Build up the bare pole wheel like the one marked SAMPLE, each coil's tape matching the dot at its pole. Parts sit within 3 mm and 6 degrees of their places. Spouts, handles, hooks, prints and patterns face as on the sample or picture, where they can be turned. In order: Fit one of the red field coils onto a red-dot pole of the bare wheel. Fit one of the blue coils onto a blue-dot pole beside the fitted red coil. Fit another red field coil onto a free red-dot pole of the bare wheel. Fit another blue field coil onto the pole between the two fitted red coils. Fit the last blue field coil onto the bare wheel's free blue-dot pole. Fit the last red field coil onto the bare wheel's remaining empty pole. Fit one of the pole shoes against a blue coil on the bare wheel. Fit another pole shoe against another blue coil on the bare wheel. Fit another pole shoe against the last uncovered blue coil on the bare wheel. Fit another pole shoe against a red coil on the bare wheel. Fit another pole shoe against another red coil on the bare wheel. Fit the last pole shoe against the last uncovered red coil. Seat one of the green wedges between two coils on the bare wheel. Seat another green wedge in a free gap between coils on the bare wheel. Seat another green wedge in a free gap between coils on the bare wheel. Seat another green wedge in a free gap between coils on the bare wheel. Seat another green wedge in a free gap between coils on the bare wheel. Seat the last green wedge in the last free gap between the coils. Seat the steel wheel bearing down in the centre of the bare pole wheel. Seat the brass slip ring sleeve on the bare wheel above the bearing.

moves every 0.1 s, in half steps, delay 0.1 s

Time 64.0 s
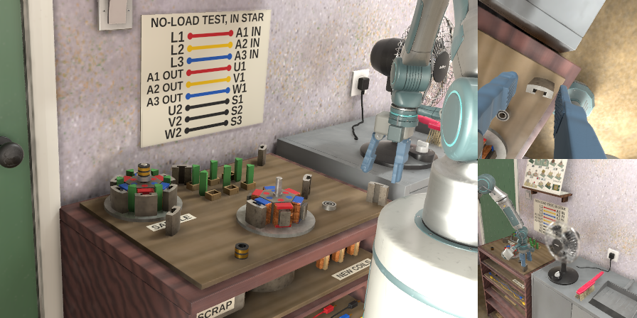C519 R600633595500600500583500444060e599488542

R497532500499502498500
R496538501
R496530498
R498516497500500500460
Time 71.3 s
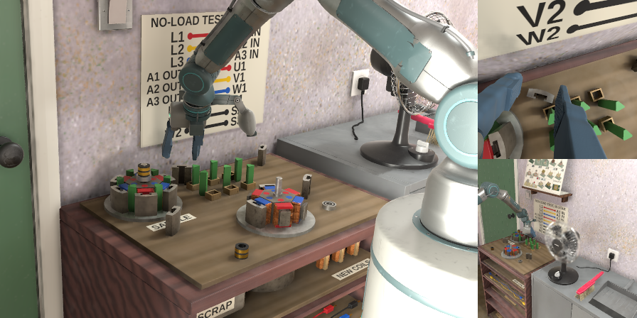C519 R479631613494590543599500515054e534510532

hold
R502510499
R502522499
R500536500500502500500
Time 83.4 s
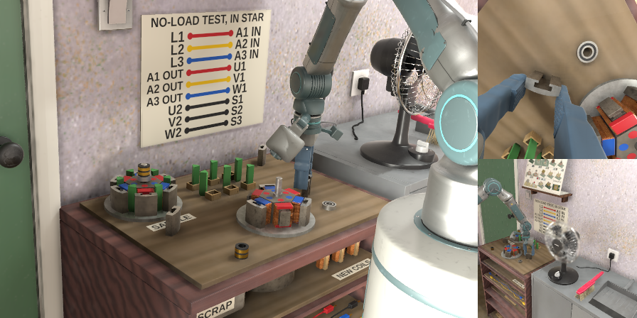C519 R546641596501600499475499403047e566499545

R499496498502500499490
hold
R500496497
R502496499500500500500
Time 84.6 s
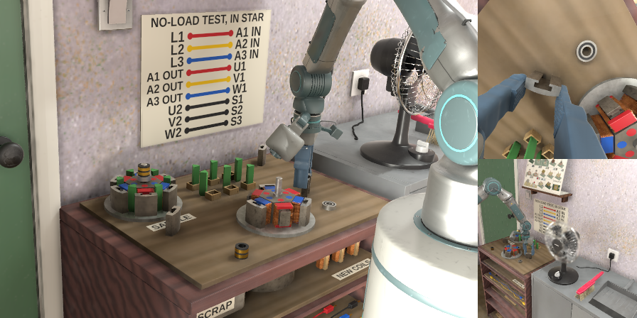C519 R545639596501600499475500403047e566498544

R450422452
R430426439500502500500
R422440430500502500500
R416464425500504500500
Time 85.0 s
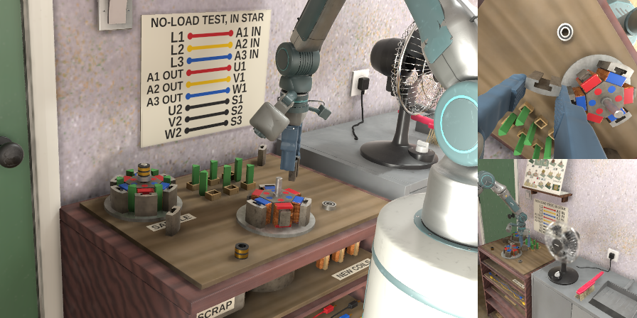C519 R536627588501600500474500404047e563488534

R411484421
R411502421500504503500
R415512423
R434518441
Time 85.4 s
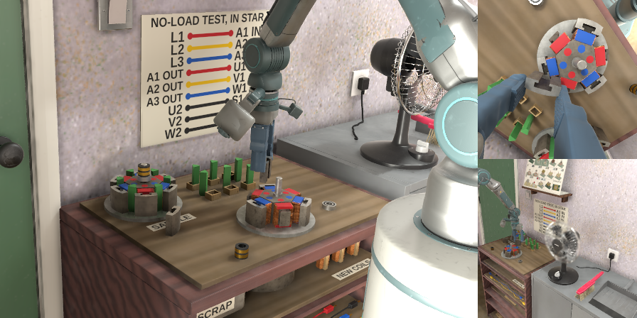C519 R517623572501600500471500404047e555484524

R457522459
R479514480501502502500
hold
R502496499
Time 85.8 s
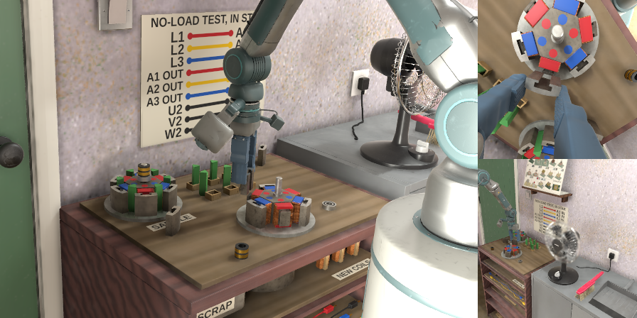C519 R508627565500600500470500405047e548486521

hold
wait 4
R502498499
hold
hold
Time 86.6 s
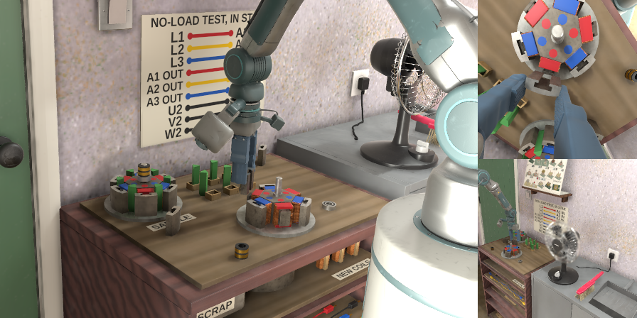C519 R509627565500600500470500405047e548486521

hold
R506500498499500498500
R510504498498500497500
R510510498
R505518497
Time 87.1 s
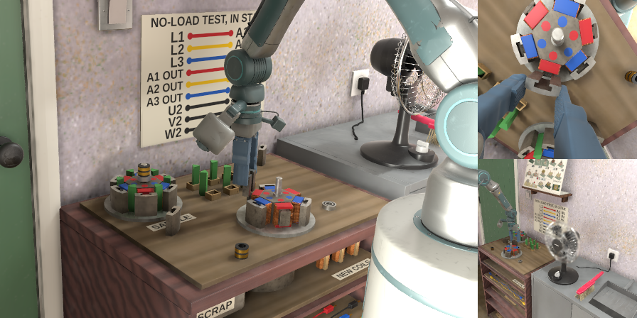C519 R510628565501600499470500405047e548487522

R502536496
R502552499
R502546499
R500528500
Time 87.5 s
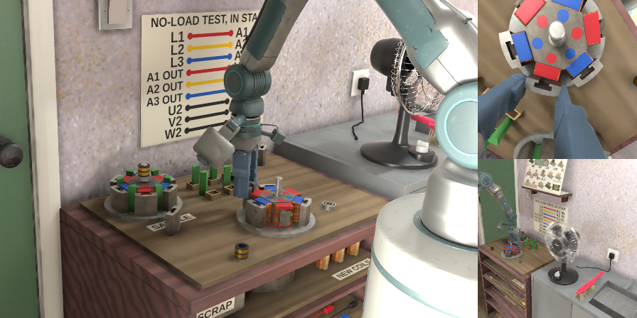C519 R510637565502600499470500405047e545491525

hold
R502500499
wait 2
R502498499500500500510
R502498499500500500507
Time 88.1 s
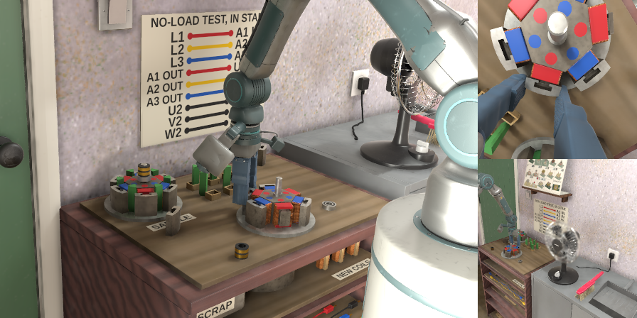C519 R510639565501600499470500405047e544494527

hold
hold
hold
hold
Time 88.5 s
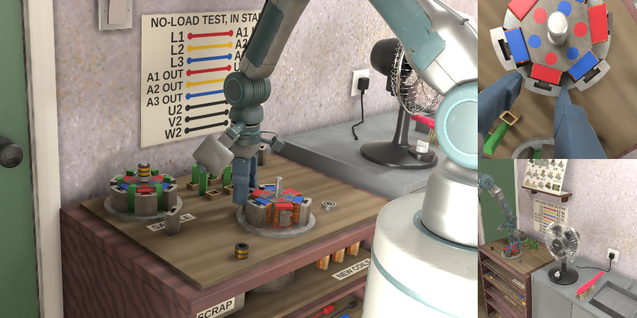C519 R510639565502600499470499405054e544494527

R500498497
R499496496
R497484492
R490466485
R471456472501498502506
R443460450
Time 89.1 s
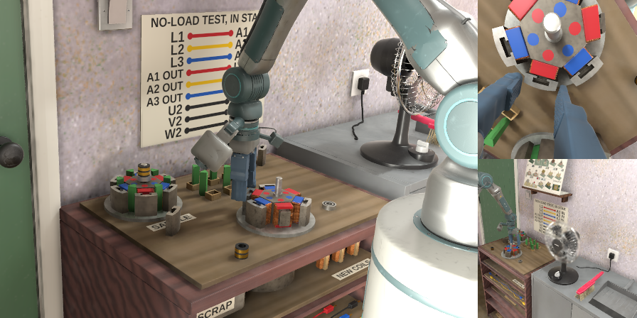C519 R509636563501600499470500405054e544492525

R422474430
R409490422500498500500
R407500419
R408504418500498503500
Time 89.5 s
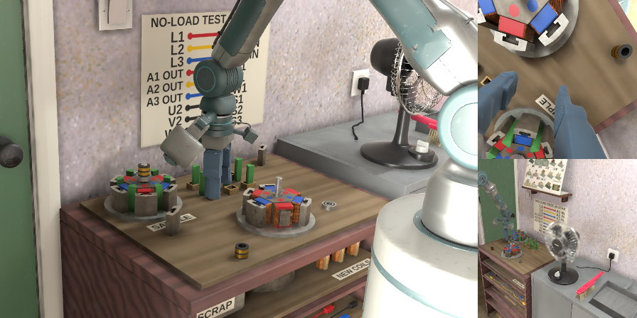C519 R493632550501600500471500404060e538490516

R418502428
R437502441500498503500
R459500463
R483498483
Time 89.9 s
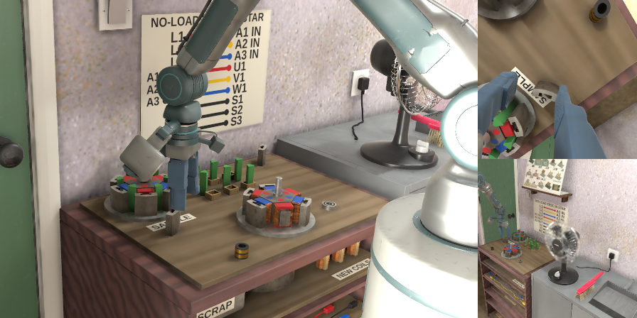C519 R477633537501600500472501404060e529493507

hold
hold
R503498500
hold
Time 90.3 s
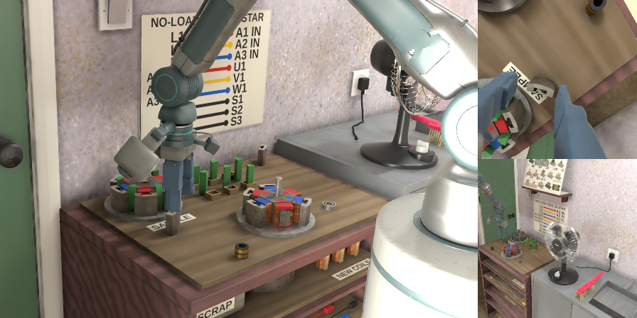C519 R476633536500600500472500404060e528493506

hold
hold
R503498500
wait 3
R503508500
R506518501
R507532503499500498500
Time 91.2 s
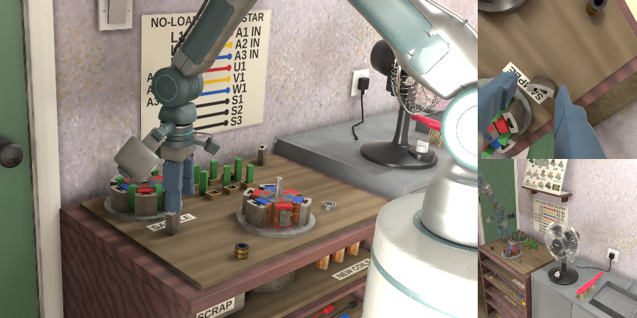C519 R476633536500600500472500404060e528494506

R505538504
R502532503
R504518502500500500460
R503502500500500500460
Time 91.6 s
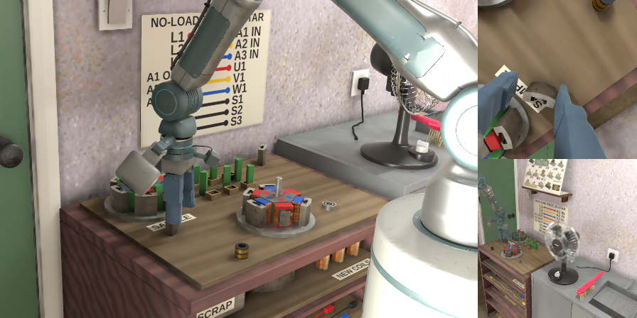C519 R476641537501600499472500404060e525498509

R504498502500500500460
R501498502500500500460
R501498502501500502490
R502498499501500502490
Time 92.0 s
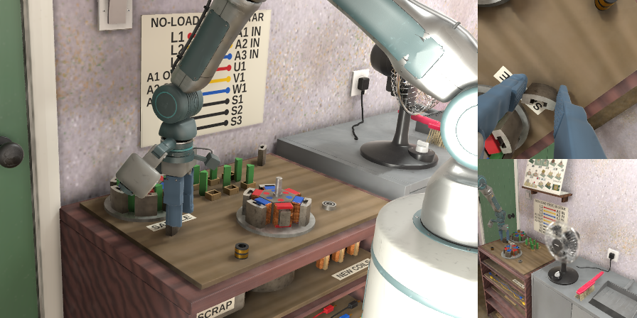C519 R477641537501600499472500404047e525499509

R502498499500500500490
hold
hold
hold
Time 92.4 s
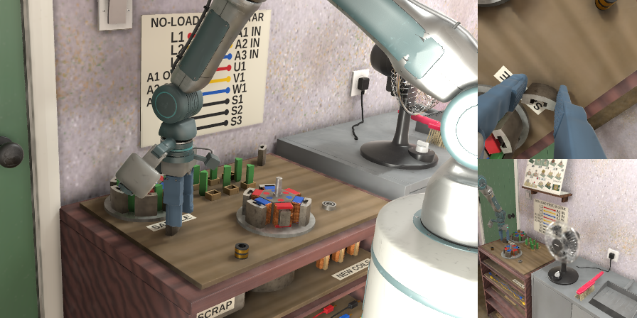C519 R477641537501600499472500404047e525499509

hold
R507478500500502500500
R513458501500506500500
R529442504501516502500
R549442504501526502500
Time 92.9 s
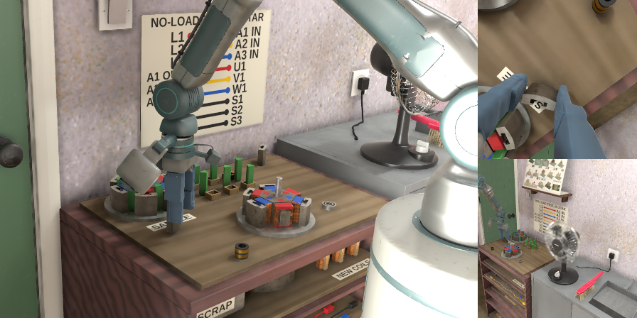C519 R477638537501600499471500404047e527496508

R563452507500536500500
R570466510500540500500
R573476510500542500500
R572478508500542500500
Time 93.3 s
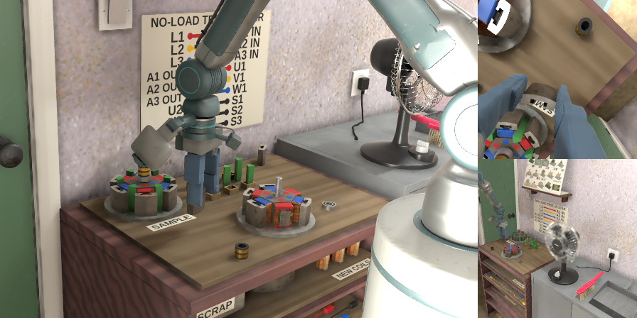C519 R488629538500600499450500413047e536487508

R572478508500542500500
R572480508500540500500
R572482508502540499500
R572484508502542499500
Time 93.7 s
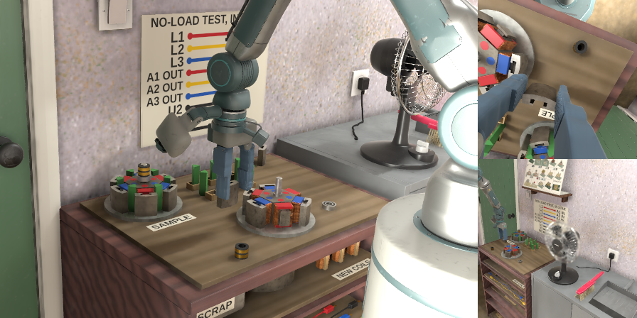C519 R503625540499600499427499432047e545480508

R572488508502542499500
R572492508500542500500
R572498508500540500500
R569506508500538500500
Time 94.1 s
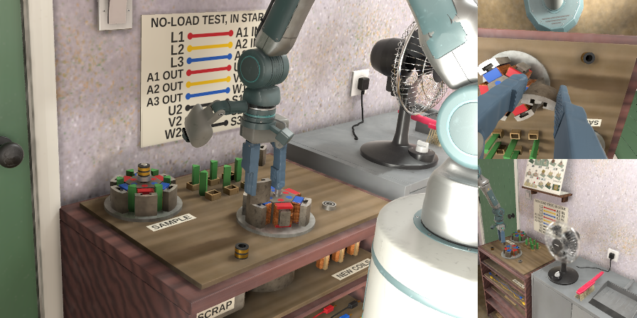C519 R517623542499600500410499456047e553476509

R555514505502530499500
R537518504500522497500
R517514500
R507504500
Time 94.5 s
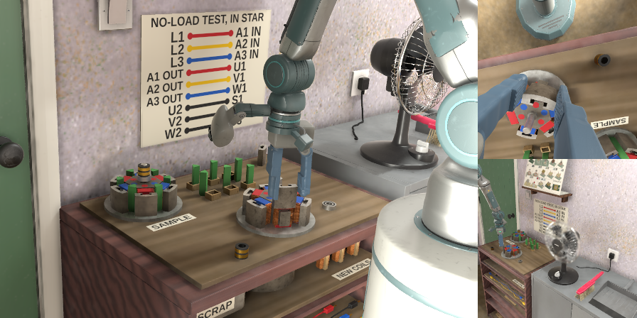C519 R528626543499600500403499477047e557476512

hold
hold
hold
hold
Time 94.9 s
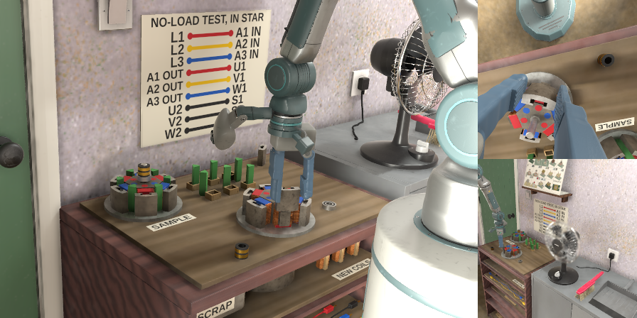C519 R529627543500600500402500478047e556476513

hold
R500496497
hold
R500496497
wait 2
R500500500500502500500
R500506503
R501512504
R500518503
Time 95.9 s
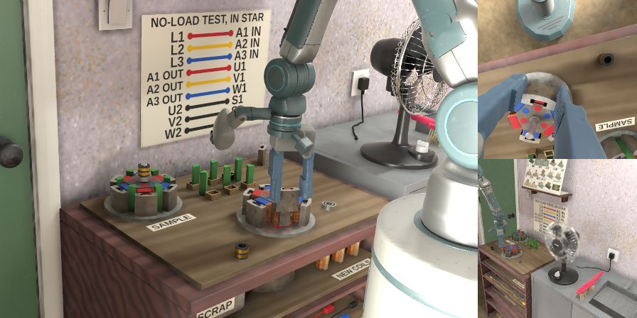C519 R528628544500600499402500479047e556477513

R500534500
R500550497
R502548499
R502530499
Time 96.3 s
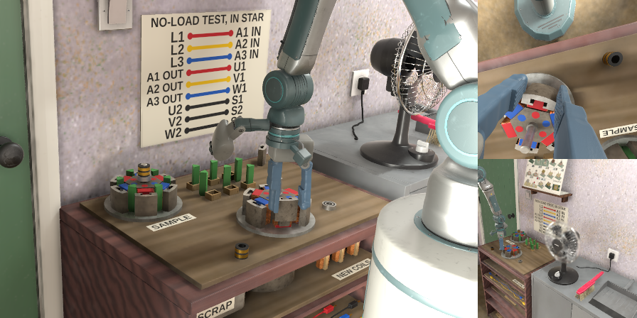C519 R528633544500600499402500479047e552481518

R502510499
hold
hold
hold
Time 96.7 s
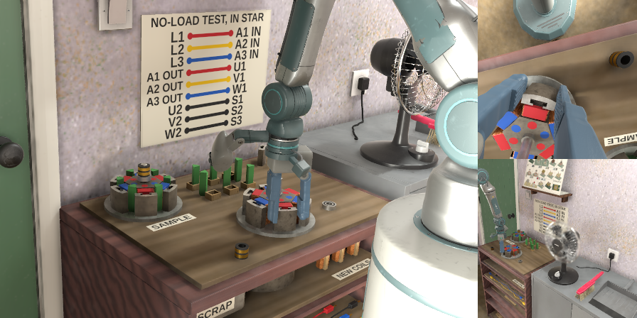C519 R528639544500600499402500479047e550484520

R500498497500500500510
R500498497500500500507
hold
hold
hold
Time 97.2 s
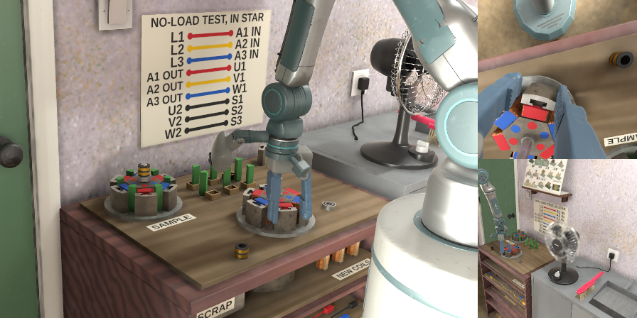C519 R528639544500600499402500479054e550484520

R499494498
R499484498
R500468500
R500448510500496500500
R501426529503490500500
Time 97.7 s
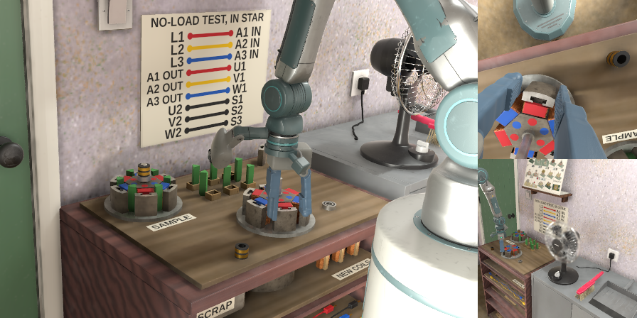C519 R528636544500600499402500479054e551483519

R501418553506482501506
R501424578506476501500
R499446596506470501500
R499472610507466503500
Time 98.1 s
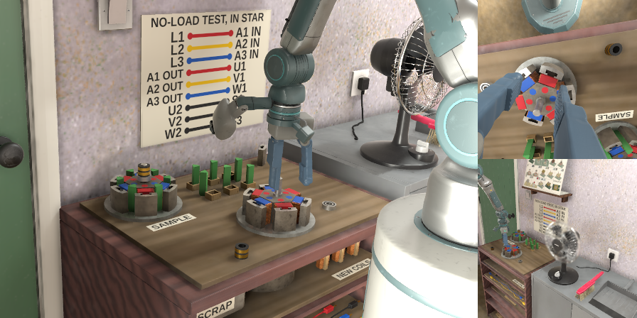C519 R528622554499600502405500468055e559475514

R500496615508464504500
R500510619510464503500
R498514619510464503500
R498516619509462506500
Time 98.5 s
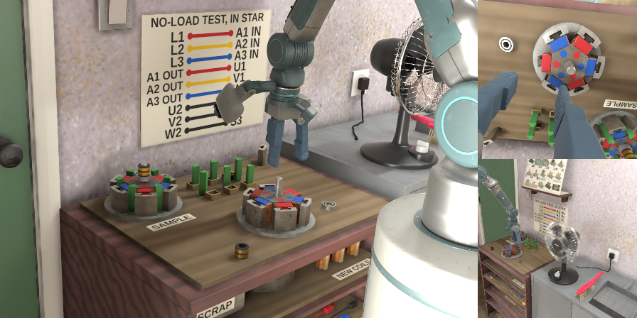C519 R528619574496600505414499449060e562480523

R498518619509462506500
R498518619509462506500
R496518617509464506500
R496518617507464507500
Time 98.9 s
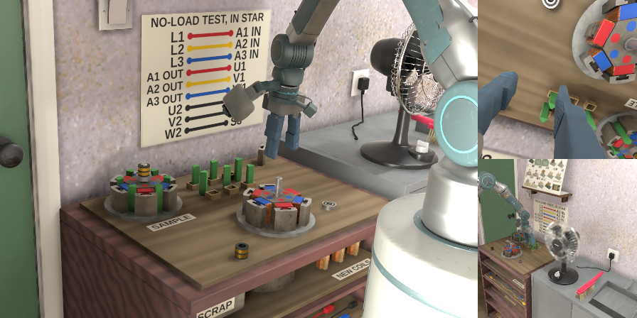C519 R527623599491599508431500428060e563491536

R498518616506464508500
R498518616506462508500
R497516614506462508500
R496516613506464508500
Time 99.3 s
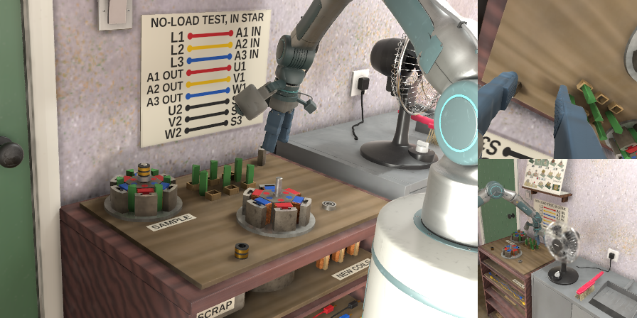C519 R527628626483598508455499411060e565506549

R496514596506470508500
R498510567505478507500
R499502537504488502500
R499498513
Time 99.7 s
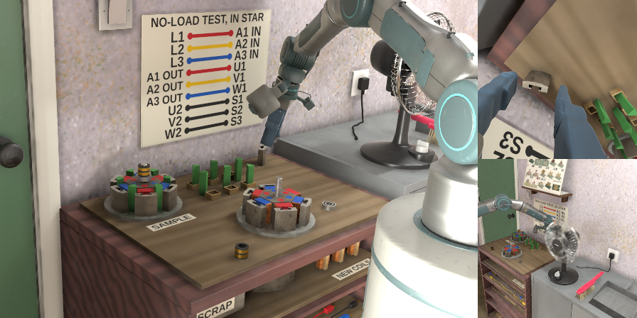C519 R526631644477597505474499404060e568526560

R498498501503500500500
hold
hold
R500508497500500500500
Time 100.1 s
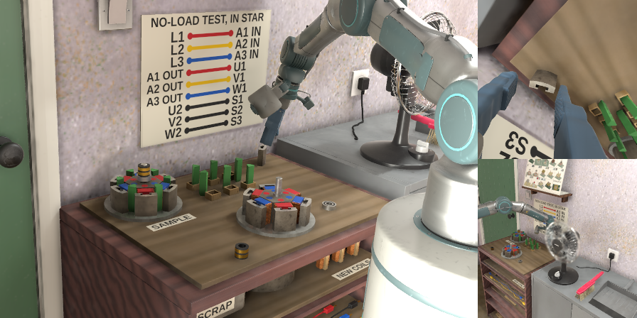C519 R526632648476597506477500403060e568529561

R499522498
R499540498
R498544501
R500536500
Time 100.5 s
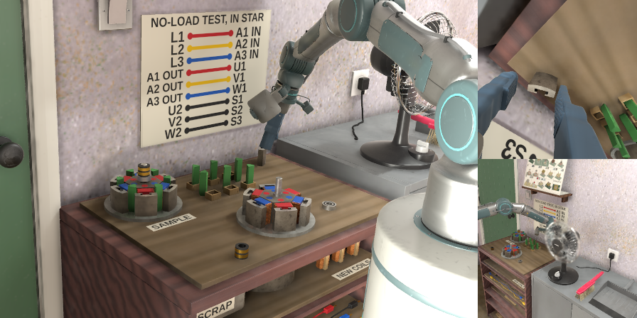C519 R526636648476597505477500403060e568532562

R500518500500500500460
R502504499500500500460
R502500499500500500460
R502498499502500499460
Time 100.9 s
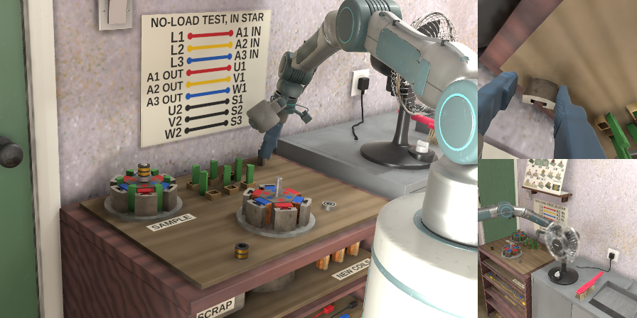C519 R526642649476597505477499403057e567537563

R500498497502500499490
R502498496500500500490
R502498496500500500490
hold
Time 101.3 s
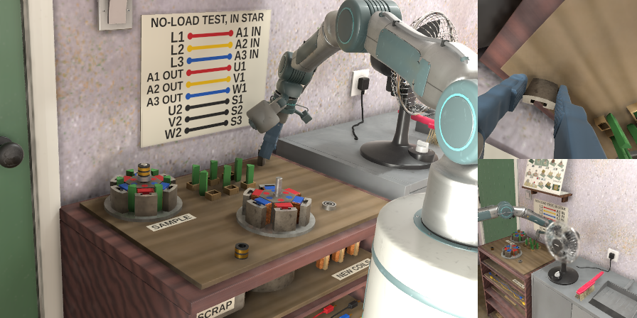C519 R526642649476597505477500403047e567538563

hold
hold
hold
R501482492500498500500
R504466485500496500500
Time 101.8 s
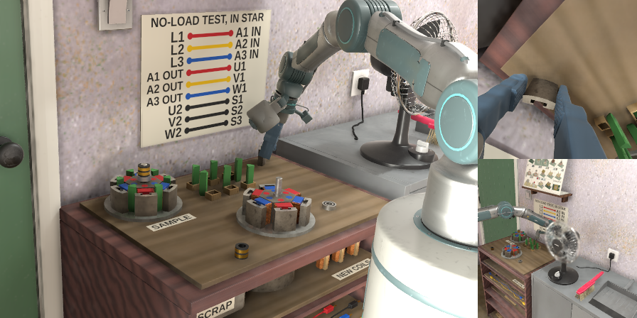C519 R526642649476597505477500403047e567537563

R509446467503488500500
R517440444502480499500
R523450418500472500500
R529468402499466498500
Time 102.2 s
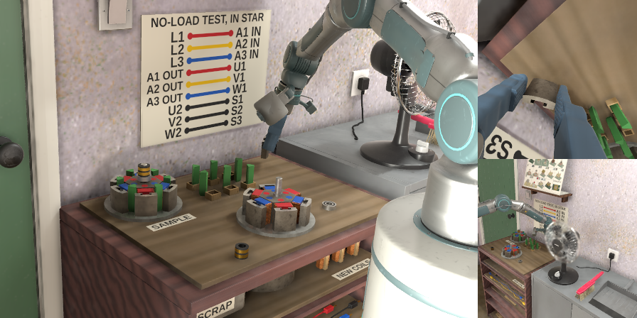C519 R528633641476597504487501401047e568525560

R534482391499460498500
R535484390499460498500
R534486388497460500500
R533486389498460501500
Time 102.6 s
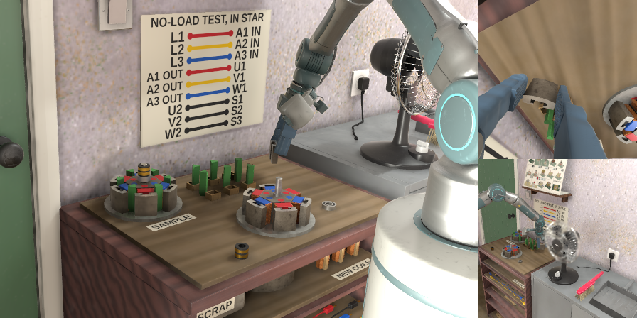C519 R535629620476597497514501401047e571507552

R534486388498458501500
R534486388499460498500
R534486388499460498500
R534488391499460498500
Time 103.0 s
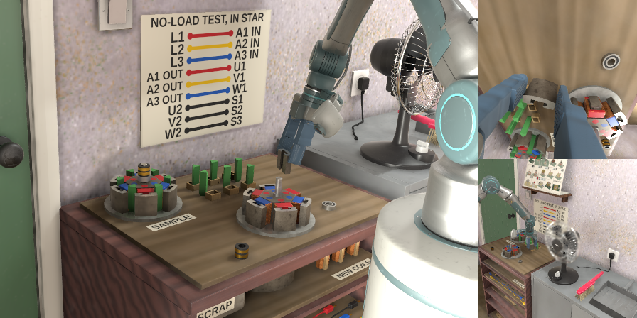C519 R541627598477597491540501409047e574494544

R533492394499460498500
R531498401499464498500
R524502422499472498500
R515504448498480501500
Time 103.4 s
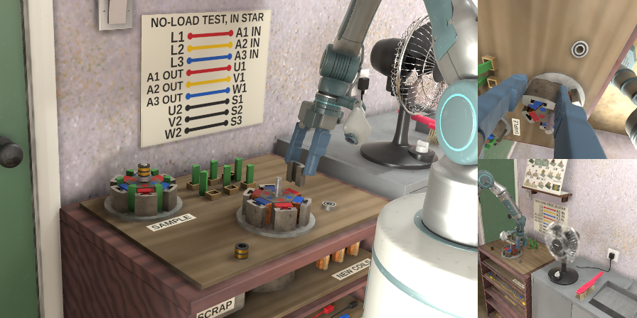C519 R547626578481597485563501422047e576485536

R507502475
hold
R500496497500500500500
hold
hold
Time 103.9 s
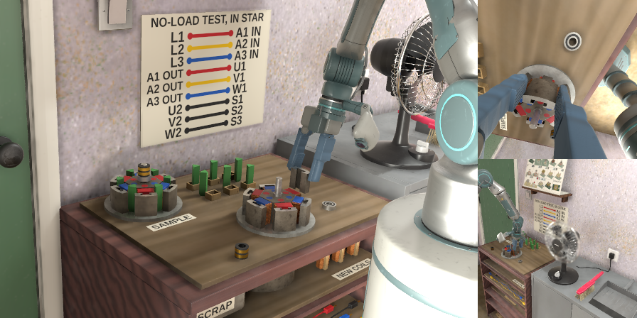C519 R549627574481597483568500426047e576484535

R500496497
hold
R497500495
R493504490499500498500
R493510490
R497518495
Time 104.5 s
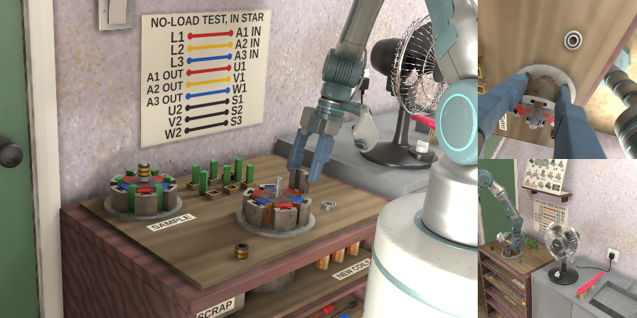C519 R548628573481597483568500426047e575484535

R500536497
R500552497
R500546497
R500528497
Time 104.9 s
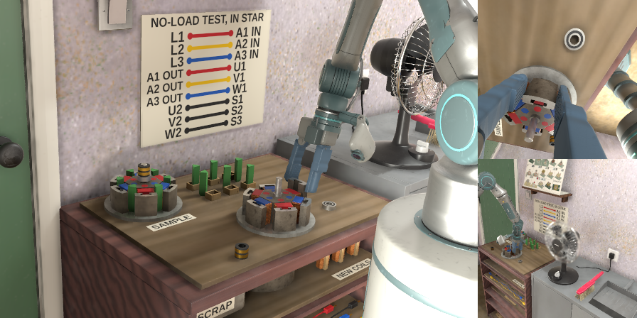C519 R548635572482597482568499426047e574489539

R500508497
hold
R500498497
hold
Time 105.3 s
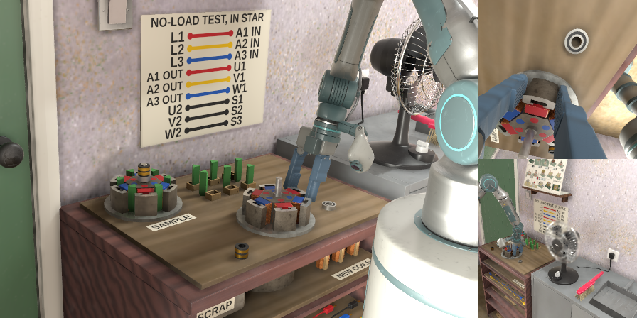C519 R548639573482597483568499426047e573492541

hold
R500498497500502500510
R500498497500502500507
hold
hold
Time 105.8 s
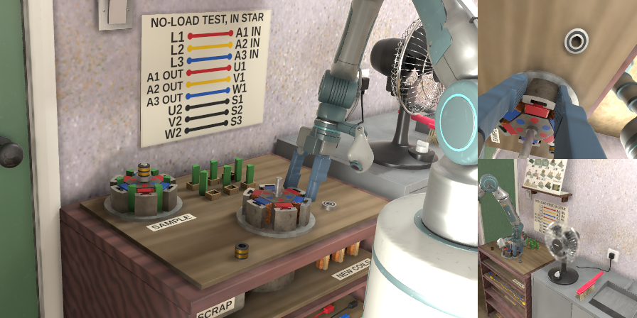C519 R547639573482597482567499426049e573492541

hold
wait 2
R502494496
R503484493
R501464494
